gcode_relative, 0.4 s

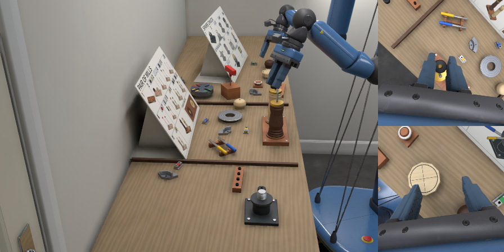R 276 -508 903, 49 25 -84, 45 -89 -1, 73. L 544 136 1041, 49 12 -86, 24 -97 0, 23. Base. Camera 1161 1468 1614, -21 -87 -45, -97 25 -4

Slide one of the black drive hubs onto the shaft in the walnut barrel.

T1 G91 G1 X-28.6 Y-56.9 Z-12.4 A-1.0 B2.0 C-5.1 S72.8
T2 G91 G1 X0.0 Y0.0 Z0.0 A0.0 B0.0 C0.0 S12.7
